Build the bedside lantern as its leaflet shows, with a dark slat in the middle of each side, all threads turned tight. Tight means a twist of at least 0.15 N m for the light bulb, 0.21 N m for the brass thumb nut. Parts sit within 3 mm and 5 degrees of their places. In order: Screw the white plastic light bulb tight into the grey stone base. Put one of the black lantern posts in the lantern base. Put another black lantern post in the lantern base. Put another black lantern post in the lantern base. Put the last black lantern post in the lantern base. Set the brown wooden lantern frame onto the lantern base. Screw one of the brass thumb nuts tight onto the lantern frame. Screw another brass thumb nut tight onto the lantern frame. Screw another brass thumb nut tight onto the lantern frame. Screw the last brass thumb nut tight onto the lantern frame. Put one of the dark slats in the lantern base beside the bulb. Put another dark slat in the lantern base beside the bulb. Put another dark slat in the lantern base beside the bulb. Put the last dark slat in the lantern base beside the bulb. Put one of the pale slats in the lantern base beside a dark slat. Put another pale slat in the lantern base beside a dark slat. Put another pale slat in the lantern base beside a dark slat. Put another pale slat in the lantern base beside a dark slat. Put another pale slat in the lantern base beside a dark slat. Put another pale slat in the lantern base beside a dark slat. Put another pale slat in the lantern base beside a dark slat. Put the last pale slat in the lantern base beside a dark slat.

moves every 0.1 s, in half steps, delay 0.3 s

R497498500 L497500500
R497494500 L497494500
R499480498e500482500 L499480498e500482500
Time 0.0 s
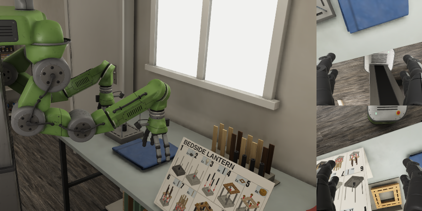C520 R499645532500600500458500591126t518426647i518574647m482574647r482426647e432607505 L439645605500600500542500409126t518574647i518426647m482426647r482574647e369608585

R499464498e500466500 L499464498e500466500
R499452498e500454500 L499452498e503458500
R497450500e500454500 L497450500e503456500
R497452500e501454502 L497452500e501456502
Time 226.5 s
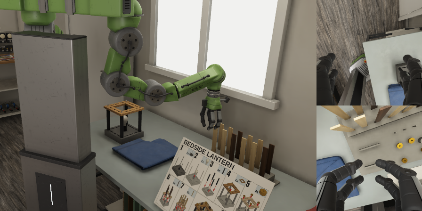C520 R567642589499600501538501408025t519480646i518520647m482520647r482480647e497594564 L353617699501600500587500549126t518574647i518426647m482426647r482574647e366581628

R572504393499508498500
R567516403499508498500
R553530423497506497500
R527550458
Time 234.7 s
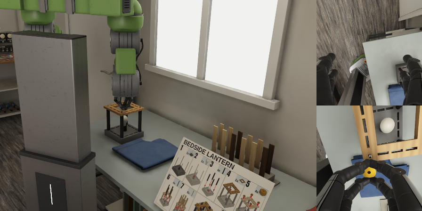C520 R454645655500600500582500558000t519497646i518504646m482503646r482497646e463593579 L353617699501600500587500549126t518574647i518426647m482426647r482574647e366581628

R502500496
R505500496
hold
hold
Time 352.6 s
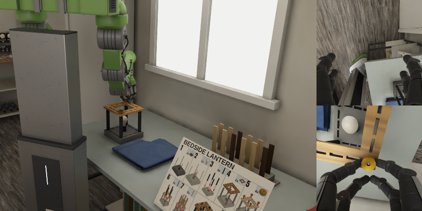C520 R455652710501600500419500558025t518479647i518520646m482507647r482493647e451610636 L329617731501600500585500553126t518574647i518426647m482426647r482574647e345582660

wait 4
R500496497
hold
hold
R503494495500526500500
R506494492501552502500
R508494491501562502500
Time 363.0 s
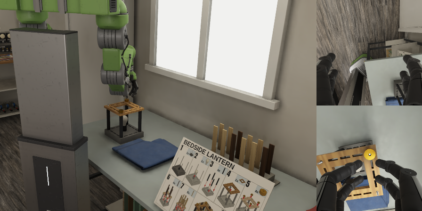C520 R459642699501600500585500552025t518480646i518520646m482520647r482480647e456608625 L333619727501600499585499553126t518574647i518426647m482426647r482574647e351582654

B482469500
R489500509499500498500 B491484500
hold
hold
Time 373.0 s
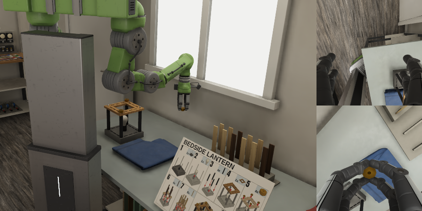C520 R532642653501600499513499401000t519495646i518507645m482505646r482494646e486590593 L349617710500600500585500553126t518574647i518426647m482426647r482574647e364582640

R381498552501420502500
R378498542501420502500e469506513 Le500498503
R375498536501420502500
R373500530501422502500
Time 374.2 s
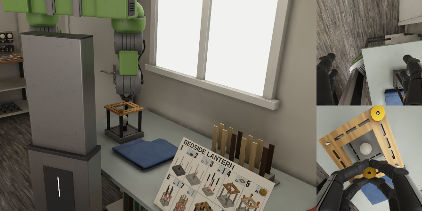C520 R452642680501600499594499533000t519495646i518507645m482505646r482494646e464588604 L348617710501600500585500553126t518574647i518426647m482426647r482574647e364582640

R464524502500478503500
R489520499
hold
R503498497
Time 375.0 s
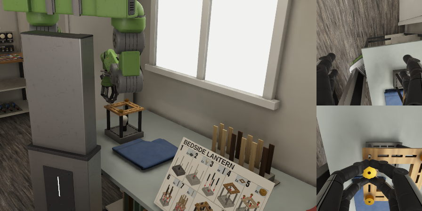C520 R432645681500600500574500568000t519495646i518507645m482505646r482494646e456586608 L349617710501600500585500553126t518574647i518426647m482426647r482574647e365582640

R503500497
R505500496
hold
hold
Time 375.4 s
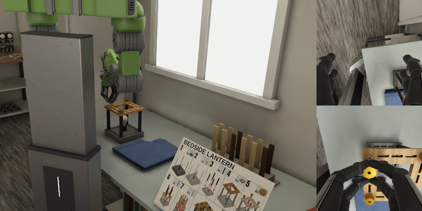C520 R432645682500600500574500567000t519495646i518507645m482505646r482494646e456586608 L348617710501600500585500553126t518574647i518426647m482426647r482574647e364582640

hold
R492500507500490500500
R485502516500480500500
R483504520500478500500
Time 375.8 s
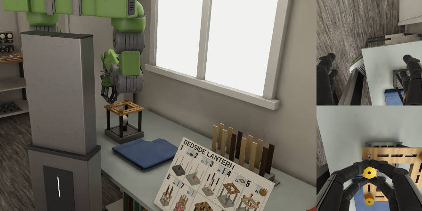C520 R432646681500600500574500567000t519495646i518507645m482505646r482494646e456586608 L348617710501600500585500553126t518574647i518426647m482426647r482574647e364582640

R487506516500480500500
R494508508501488502500
R498508501
R502504496
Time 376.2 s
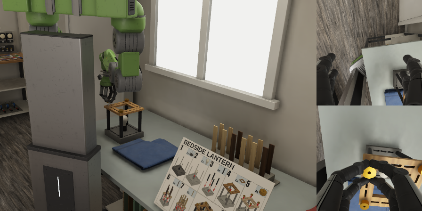C520 R429647685500600499564500577000t519495646i518507645m482505646r482494646e454585612 L348617710501600500585500553126t518574647i518426647m482426647r482574647e364582640

hold
hold
hold
R502500499
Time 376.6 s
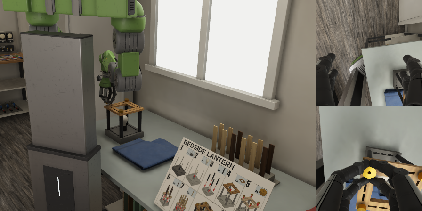C520 R428648686500600500562500579000t519495646i518507645m482505646r482494646e454586613 L349617710501600500585500553126t518574647i518426647m482426647r482574647e364582640

R503504497
R503504497
R502506496
hold
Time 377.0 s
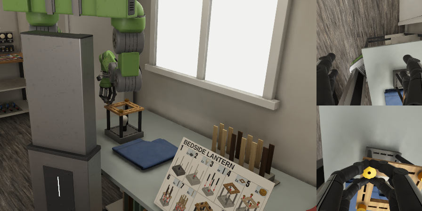C520 R428648686500600500562500579000t519495646i518507645m482505646r482494646e454586613 L348617710501600500585500553126t518574647i518426647m482426647r482574647e364582640

hold
hold
R500500497
R500502497
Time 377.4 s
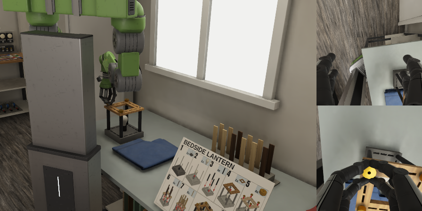C520 R428650686500600500562500579000t519495646i518507645m482505646r482494646e454586613 L348617710501600500585500553126t518574647i518426647m482426647r482574647e364582640

R502504499
R503504497500508500500
R502502499500546500500
R502498499502586499500t500504498i500494498m500491496r500508497
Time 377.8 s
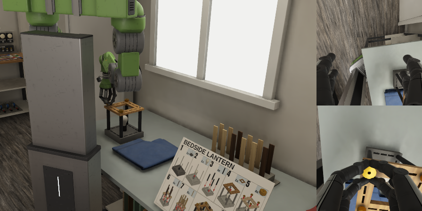C520 R428650686500600500562500579000t519495646i518507645m482505646r482494646e454587613 L348617710501600500585500553126t518574647i518426647m482426647r482574647e364582640

R502498499502604499500t500505498i500494497m500490496r500509496
R502500499500608500500t500506497i500492496m500489495r500510495
R502500499500610500500t499507497i500491496m500488494r500512495
R502498499500610500500m500487494
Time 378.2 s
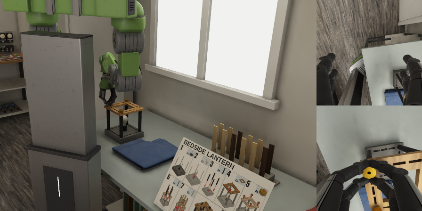C520 R428651686500600500593500536000t519494646i518506645m482505646r482493646e454589613 L348617710501600500585500553126t518574647i518426647m482426647r482574647e364582640

R502498499501610502500
R502500499501610502500
R502500499500610500500t500507497i500490496
R502500499500610500500
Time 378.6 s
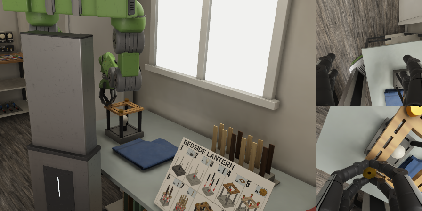C520 R428651686500600500594500466000t519494646i518506645m482505646r482494646e454592613 L348617710501600500585500553126t518574647i518426647m482426647r482574647e364582640

R502500499500610500500r500512494
R502500499500608500500
R502500499500608500500i500490495
R502500499500610500500
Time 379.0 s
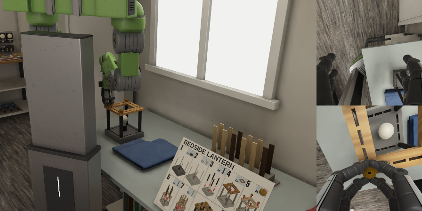C520 R428651686500600500529500404000t519495646i518506645m482506646r482494646e454597613 L348617710501600500585500553126t518574647i518426647m482426647r482574647e364582640

R503500497500610500500
R502500499500610500500
R502500499500610500500
R500500497500610500500
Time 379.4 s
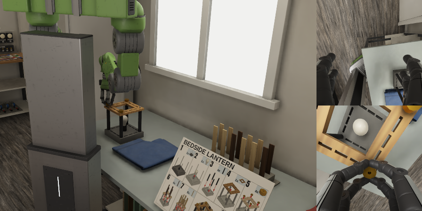C520 R428651686500600500459500409000t519495646i518506645m482506646r482494646e453599613 L348617710501600500585500553126t518574647i518426647m482426647r482574647e364582640

R502500499500608500500
R502500499498608501500e500504503
R502500499500608500500t499508496
R502500499500610500500
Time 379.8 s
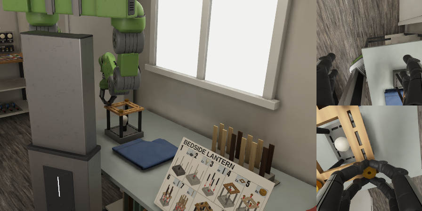C520 R428651686500600500405501469000t519495646i518506645m482505646r482494646e453602614 L348617710501600500585500553126t518574647i518426647m482426647r482574647e364582640

R502500499501610502500m500486494
R502500499501610502500
R502500499500610500500
R502500499500610500500
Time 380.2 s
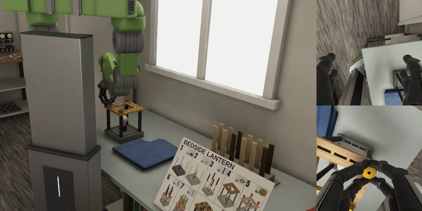C520 R428651686500600500412500548000t519494646i518506645m482505646r482494646e453604614 L348617710501600500585500553126t518574647i518426647m482426647r482574647e364582640

R502500499500610500500
R503500497500602500500r500513494
R502500496500564500500
hold
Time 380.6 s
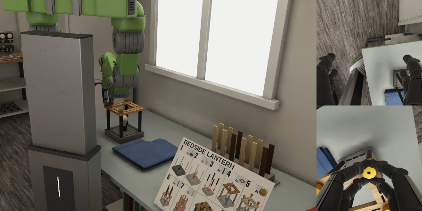C520 R428651686500600500486500599000t519494646i518506645m482505646r482494646e453607615 L348617710501600500585500553126t518574647i518426647m482426647r482574647e364582640

hold
R502500499501500502500
hold
hold
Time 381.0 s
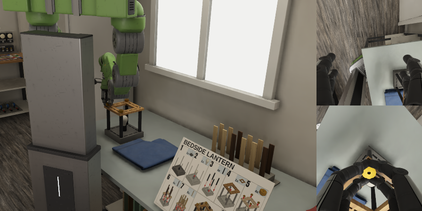C520 R428651686500600500514500599000t519494646i518506645m482505646r482494646e453607615 L348617710501600500585500553126t518574647i518426647m482426647r482574647e364582640

R500500497500498500500t500507497
R500500497500496500500t500503498i500496498m500493496r500507497
R500498497500500500500t500494500i500505500m500504499r500497499
R500498497500506500500t499488501i500511501m500512500r500489500
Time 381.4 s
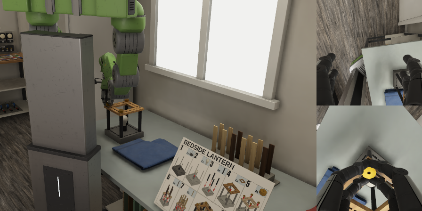C520 R428651686500600500514500599000t519494646i518506645m482505646r482494646e453608615 L348617710501600500585500553126t518574647i518426647m482426647r482574647e364582640

R500498497500502500500i500512502m500512501r500489501
R500496497500488500500t500492501i500510502m500511501r500490501
R500496497500452500500t500497500i500504501m500505500r500495501
R502498496500416500500t500499500m500502500r500498500
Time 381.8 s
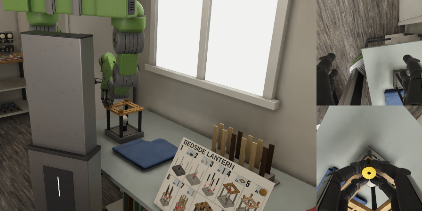C520 R428651686500600500515500599010t518486646i518512645m482511646r482488646e453608615 L348617710501600500585500553126t518574647i518426647m482426647r482574647e364582640

R503498497500400500500
R502498499500396500500
R502500499500396500500
R500498497500396500500
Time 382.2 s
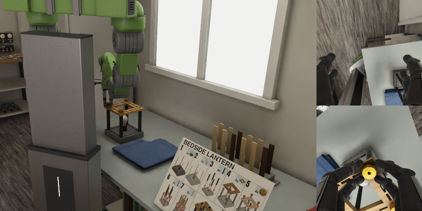C520 R428651686500600500462500593021t518482647i518518647m482518647r482482647e453606615 L348617710501600500585500553126t518574647i518426647m482426647r482574647e364582640

R502498496500396500500
R502498496500396500500
R503498497500398500500
R500500497500396500500
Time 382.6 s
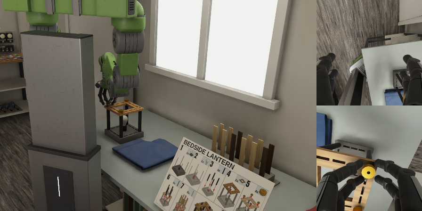C520 R428651686500600500412500548021t518482647i518518647m482518647r482481646e453605615 L348617710501600500585500553126t518574647i518426647m482426647r482574647e364582640

R502498499500396500500
R502498499500396500500
R502500496500396500500
R502498496500396500500
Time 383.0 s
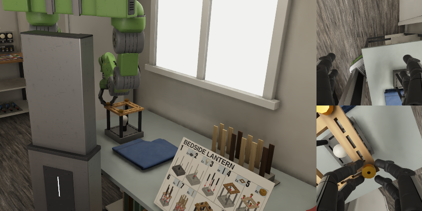C520 R428651686500600500404500472021t518482647i518518647m482518647r482481646e453603614 L348617710501600500585500553126t518574647i518426647m482426647r482574647e364582640

R500498497500396500500
R500498497500398500500
R502498496500398500500
R503498497501396502500
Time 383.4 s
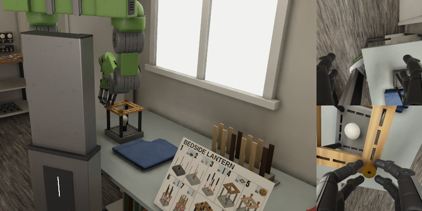C520 R428651686500600500452500412021t518482647i518518647m482518647r482481646e453600614 L348617710501600500585500553126t518574647i518426647m482426647r482574647e364582640

R502500499501396502500
R502498499500396500500
R502498496500396500500
R502498496500396500500
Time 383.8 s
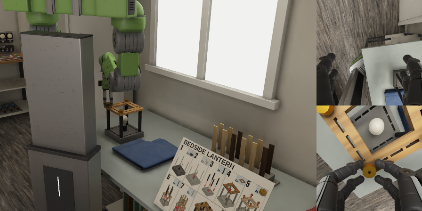C520 R428651686500600500537500407021t518482647i518518647m482518647r482481646e453597613 L348617710501600500585500553126t518574647i518426647m482426647r482574647e364582640

R500498497500396500500
R502498499501396502500
R502500496501398502500
R502500496500396500500t500503500i500497500m500497500r500502500
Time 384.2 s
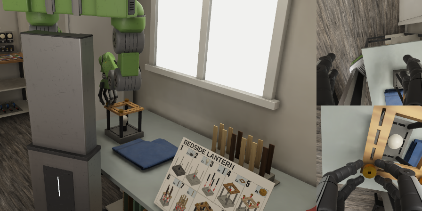C520 R428651686500600500587500451021t518482647i518518647m482518647r482481646e453595613 L348617710501600500585500553126t518574647i518426647m482426647r482574647e364582640

R502498499502396499500t500505500i500495500m500495500r500505500
R502498499500404500500t500505500i500495500m500495500
R502498496500438500500t500505500i500495500m500495500r500505500
R503498497501474502500t500505500i500495500m500495500r500505500
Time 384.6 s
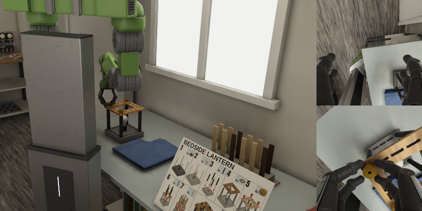C520 R428651686500600500596500527018t518483647i518517647m482517647r482482646e454592613 L348617710501600500585500553126t518574647i518426647m482426647r482574647e364582640

R502498496500492500500t500505500i500495500m500495500r500505500
R500498497500496500500t500505500i500494500m500495500r500505500
R500498497500496500500t500505500i500494500m500495500r500505500
R502500499500496500500t500504500m500494500r500505500
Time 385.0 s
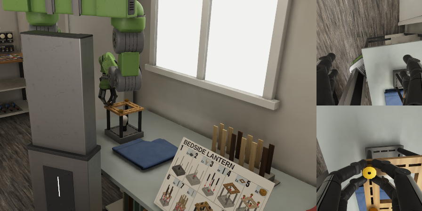C520 R428651686500600500579500562004t518490647i518511647m482511647r482489647e454590613 L348617710501600500585500553126t518574647i518426647m482426647r482574647e364582640

R502500499500496500500t500502499i500497499m500496499r500503499
R500498497500504500500t500506497i500491496m500491496r500508496
R500498497500542500500t500510495i500485493m500486493r500513494
R502498499501582502500i500487494m500487494
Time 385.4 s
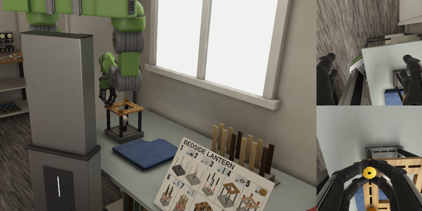C520 R428651686500600500577500564000t518494647i518507648m482508648r482492647e454590613 L348617710501600500585500553126t518574647i518426647m482426647r482574647e364582640

R502498499501600502500
R500498497500604500500t500508497i500489495m500486494r500512495
R500498497500604500500t500508496i500488494m500485493r500513494
R500498497500602500500
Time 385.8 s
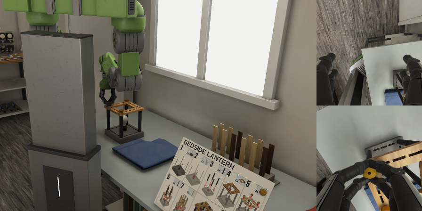C520 R428651686500600500598500520000t519496646i518503646m482506647r482494646e454592613 L348617710501600500585500553126t518574647i518426647m482426647r482574647e364582640

R500498497500604500500
R500498497500604500500
R500498497502604499500
R500498497500604500500
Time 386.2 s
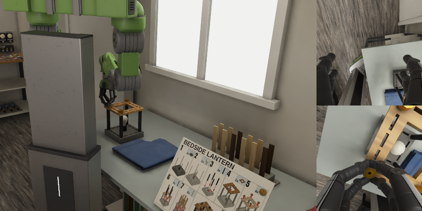C520 R428651686500600500588500453000t519497646i518503646m482507647r482495646e454595613 L349617710501600500585500553126t518574647i518426647m482426647r482574647e364582640

R500498497500604500500
R500498497500604500500
R500498497500604500500
R500498497500604500500
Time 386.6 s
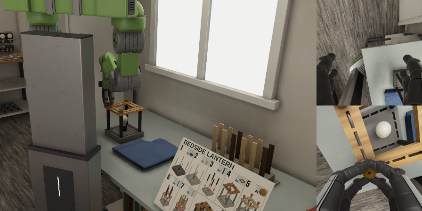C520 R428651686500600500530500405000t519497646i518503646m482507647r482495646e453598613 L348617710501600500585500553126t518574647i518426647m482426647r482574647e364582640

R500498497500604500500
R499498498500604500500
R499498498500604500500
R500498497500602500500
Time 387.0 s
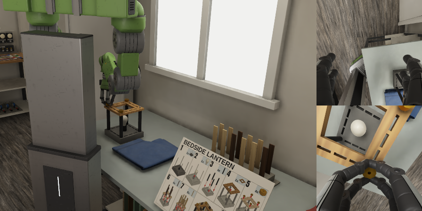C520 R428651686500600500454500411000t519496646i518503646m482506647r482495646e453601614 L348617710501600500585500553126t518574647i518426647m482426647r482574647e364582640

R500498497500604500500
R502498499500604500500t499509496
R502498499500604500500
R502498499502604499500m500488494
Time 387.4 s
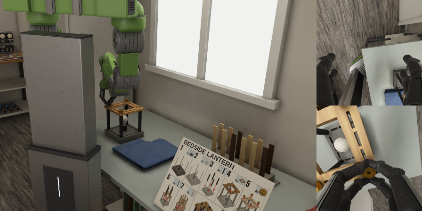C520 R428651686500600500402500479000t519496646i518502646m482504646r482496646e453604614 L348617710501600500585500553126t518574647i518426647m482426647r482574647e364582640

R502498499502604499500
R500498497501604502500
R502498496501604502500
R500498497500604500500
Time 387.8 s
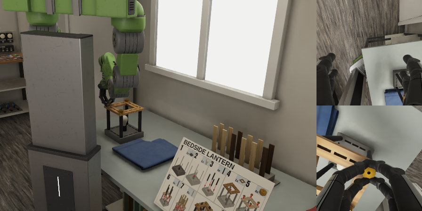C520 R428651686501600500411501546000t519496646i518502646m482504646r482496646e453606615 L348617710501600500585500553126t518574647i518426647m482426647r482574647e364582640

R500498497500604500500
R502498496500604500500
R500498497500604500500
R500498497500596500500
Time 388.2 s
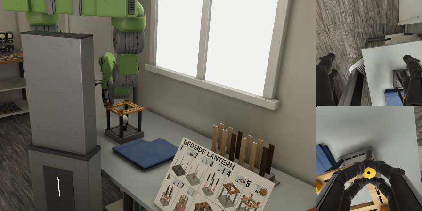C520 R428651686500600500469500595000t519496646i518502646m482504646r482496646e453608615 L348617710501600500585500553126t518574647i518426647m482426647r482574647e364582640

R500498497501560502500
hold
R500498497502504499500
hold
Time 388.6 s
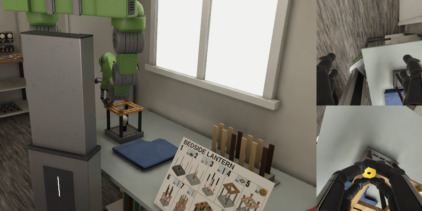C520 R428651686500600500539500592000t519496646i518502646m482504646r482496646e453609616 L349617710501600500585500553126t518574647i518426647m482426647r482574647e364582640

hold
R500498497500496500500
Rt499503498i500495497m500494496r500505497
R500498497500500500500t499493500i500507500m500505499r500494500
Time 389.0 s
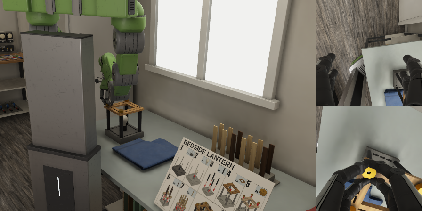C520 R428651686500600500543499590000t519496646i518502646m482504646r482496646e453610615 L348617710501600500585500553126t518574647i518426647m482426647r482574647e364582640

R500498497500504500500t499486501i500515501m500513501r500487501
R500496497500500500500t499485501i500516501m500514501r500486501
R500496497500488500500i500515501m500513501r500486501
R502498496500450500500t500497500i500506501m500505500r500492501
